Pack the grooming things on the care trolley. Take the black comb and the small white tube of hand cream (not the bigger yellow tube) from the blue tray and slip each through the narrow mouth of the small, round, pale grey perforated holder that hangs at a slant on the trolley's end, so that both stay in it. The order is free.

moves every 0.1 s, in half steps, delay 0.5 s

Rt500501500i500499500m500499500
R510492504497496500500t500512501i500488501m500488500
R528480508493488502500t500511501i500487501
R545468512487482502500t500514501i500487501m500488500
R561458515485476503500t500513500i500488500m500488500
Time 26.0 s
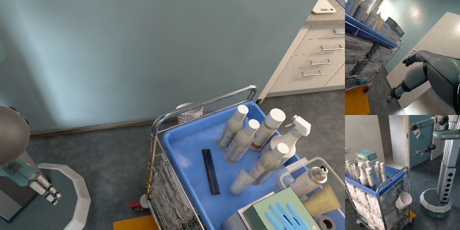C555 R431700312542588479574453452096t515488623i521606624m504606625e440604302

R573452516483474504500t500512500i500489500m500488500
R582448515482474506500t500512500i500490500m500488500
R588446515482476506500t500505500i500495500
R588448515483476507500t500508499i500495499m500498499
R588448515482478506500t500503500i500495500m500495500
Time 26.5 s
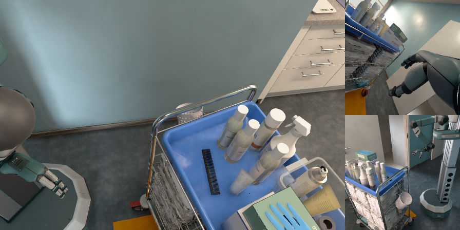C555 R443692314543587476581451469066t515506625i521586626m504589625e445593308

R588448515482478506500t500503500
R588448515482480506500t500507500i500494500m500496500
R589448513483482504500t501521496i500486497m500493498
R588448515482482503500t500500501i500501500m500499500
R588448515480482504500t500494501
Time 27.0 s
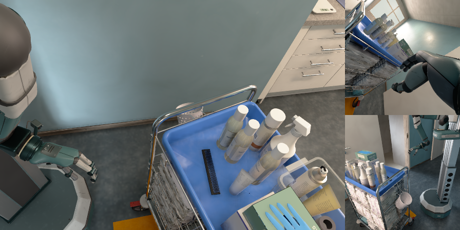C555 R464679317544585472588453494046t515517624i521577625m504579625e446564321

R588448515480484504500m500503501
R588448515482484503500
R588450515482484503500
R588450515482484503500
R588450515482486503500
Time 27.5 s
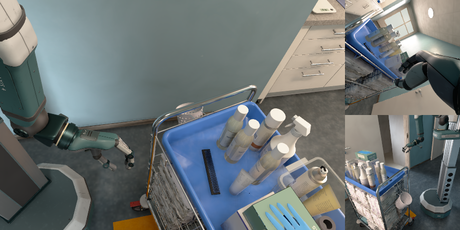C555 R489665320545582464589458518035t515523624i521572625m504574625e438544331

R589448513482486503500
R588450515482486503500
R588450515482486503500
R588450515480486501500
R588450515480486501500
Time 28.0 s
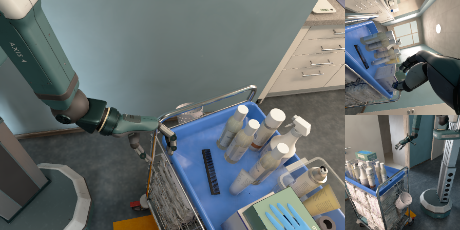C555 R513651324548576457586466537042t515519625i521575626m504575625e433536336

R588450515483488501500
R586450514483488501500
R585450515480488501500
R585450515482488500500
R579454516482488500500
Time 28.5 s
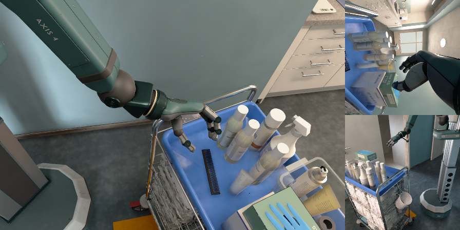C555 R538637327552569450581478554042t515519625i521575626m504575625e433535339

R570460513484490500500
R557466510487492500500
R544474507490494499500
R527482505
R510492504498498499500
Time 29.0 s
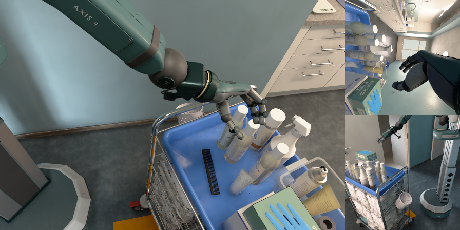C555 R561623330557561445575490566042t515519625i521575626m504575625e438542341

hold
hold
R500500500500500500500
R500502500
R500510500e500510500
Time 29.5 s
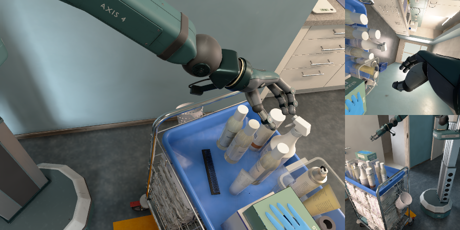C555 R572617331560557443571495570042t515519625i521575626m504575625e442547342

R500518500e500520500
R500528500e500530500
R500534500e500536500
R500544500e500542500
R500550500e503546500
R500550500e503544500
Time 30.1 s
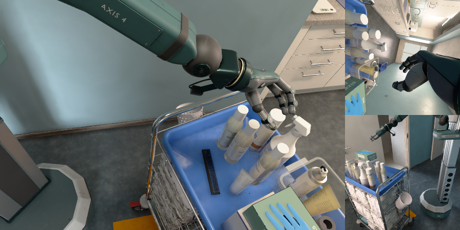C555 R572619331560557443571495570042t515519625i521575626m504575625e442550342

R500540500e500538500
R498536499e500536500
R498536499e500536500
R500536500e500536500
R500536500e500536500
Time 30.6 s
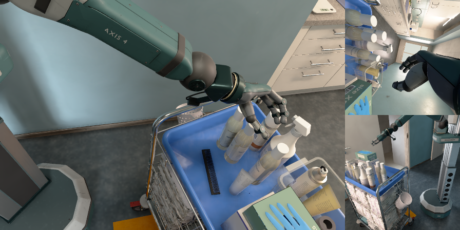C555 R572631331560557443571495570042t515519625i521575626m504575625e442561342

R500536500e500536500
R500534500e500536500
R500536500e500536500
R498534499e497534500
R498536499e500538500
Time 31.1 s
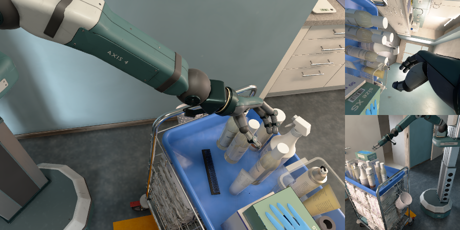C555 R572641331560557443571495570042t515519625i521575626m504575625e442571342

R500538500e500540500
R500540500e500540500
R500538500e500538500
R500534500e500536500
R500536500e500536500
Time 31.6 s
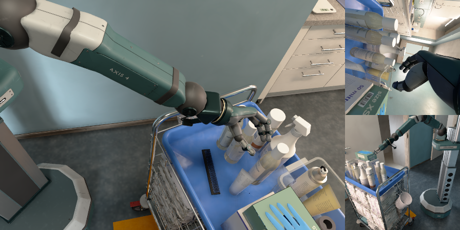C555 R572651331560557443571495570042t515519625i521575626m504575625e442581342

R500536500e500536500
R500534500e500536500
R500536500e500536500
R498536499e500536500
R498536499e498536499
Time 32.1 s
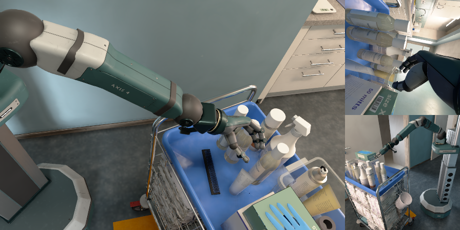C555 R572661331560557443571495570042t515519625i521575626m504575625e442592342

R500536500e500538500
R500534500e499536502
R500528500e497534500
R500518500e497526500
R500508500
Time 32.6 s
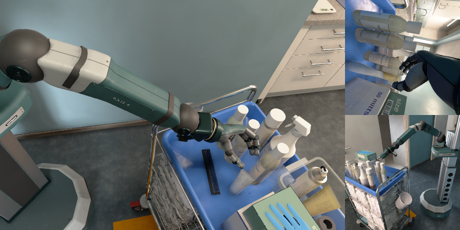C555 R572671331560557443571495570042t515519625i521575626m504575625e442602342

hold
hold
hold
hold
R507516492
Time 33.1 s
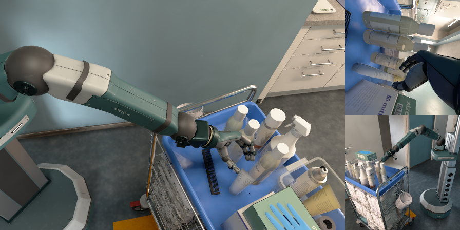C555 R572679331560557443571495570042t515519625i521575626m504575625e442609342

R514532483500502500500
R518542479
R520542480500502500500
R516534485500502500500
R512526486
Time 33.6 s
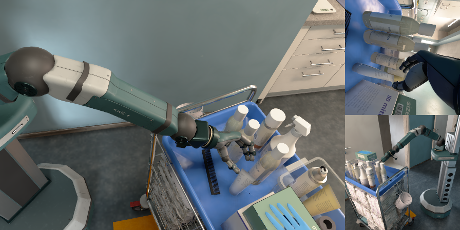C555 R573680331560557443572495570042t515519625i521575626m504575625e443611342

R507516492
R501506498
hold
hold
Rt500507500i500494500m500495500
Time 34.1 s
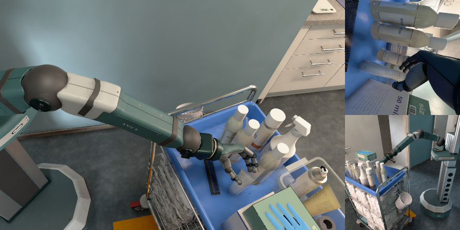C555 R577690326558557442573495568042t515519625i521575626m504575625e447621340

hold
Ri500494500m500495500
Rt500506500i500494500m500495500
Rt500505500i500494500m500495500
Rt500505500i500494500m500495500
Rt500505500i500494500m500495500
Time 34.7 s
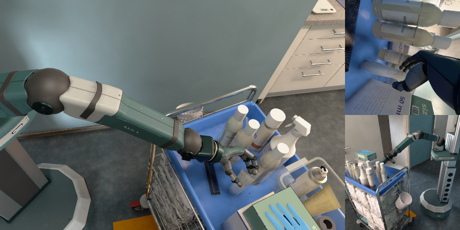C555 R577691326558557442573495568036t515521625i521572626m504573625e447621340

Rt500505500i500494500m500495500
Rt500505500i500494500m500495500
Rt500505500i500493500m500495500
Rt500501499i500499499m500495500
Rt500500499m500495500
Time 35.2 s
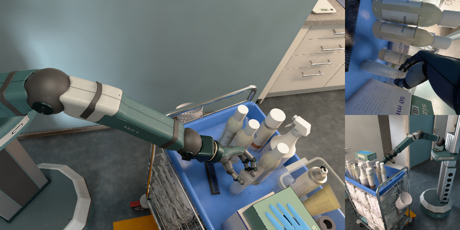C555 R577691326558557442573495568019t515530625i521563626m504565625e447621340

Rm500495500
Rt500505499i500496499m500500499
Rt501511498i500493499m500499499
Rt501515496i499490498m500498498
R500496500t501515495i499489496m500496498
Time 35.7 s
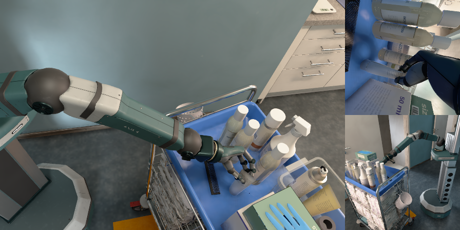C555 R577690326558557442573495568011t515533625i521559626m504558625e447621340

R497480500m500495498
R493460502i499489496
R482442511500498500500
R470434522499496502500
R456434536496494505500
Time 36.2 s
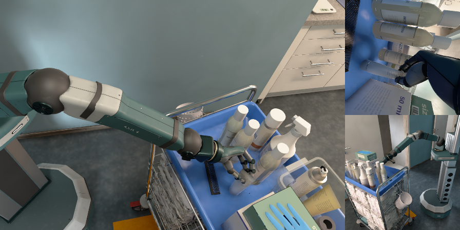C555 R577690326558557442573495568008t515535625i521558626m504557625e447621340

R444436549496492505500
R444442565496488505500
R449446577496486507500
R459450584496486507500
R467452588496484507500
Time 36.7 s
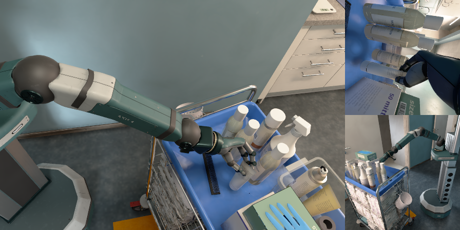C555 R573678329559557442572496570007t515535624i521557626m504556625e441607342

R471454591495484506500
R474454594495482506500
R476456595496482505500
R476458595496482505500
R477460597496482505500
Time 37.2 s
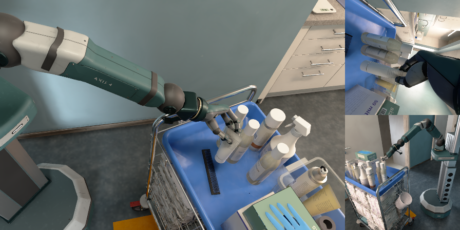C555 R560662349563558448563502578007t515535624i521557626m504556625e429592349

R479466601495482503500
R482476603495482503500
R485486603495482503500
R488504603495482503500t501513496i500488496m500497499
R490524600493482502500
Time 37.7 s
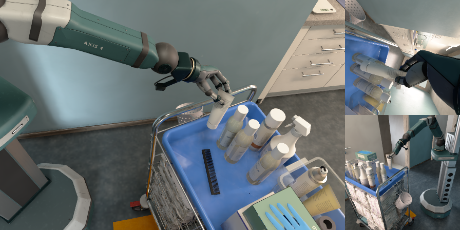C555 R553651375568558456549509587007t515535624i520557626m504556625e422587356

R495548591494482500500
R500568579494486500500
R503582566494488500500
R504588556496488499500
R505592552496490499500
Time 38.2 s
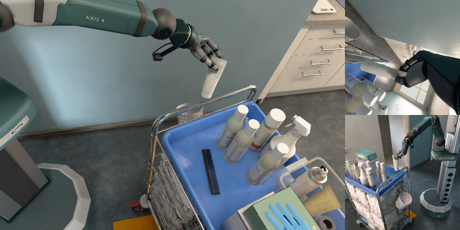C555 R549648403573559465532515593007t515535624i521557626m504556625e424591366

R506596548496490499500
R506596545494490498500
R504592541496492499500
R502584534496492499500
R503576524496494499500
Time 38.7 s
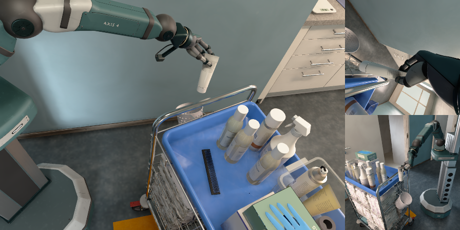C555 R551668422577557471520521596007t515535624i522557626m504556625e432604375

R501562511
R499548502
R497524500
hold
R500498500
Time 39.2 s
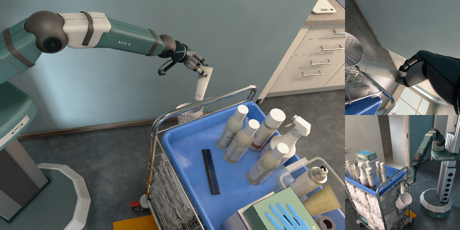C555 R553694433579555475513525596007t515535624i522557626m504556625e438621382

hold
R500496500
R499482504
R499470510500498500500
R498478511499498502500
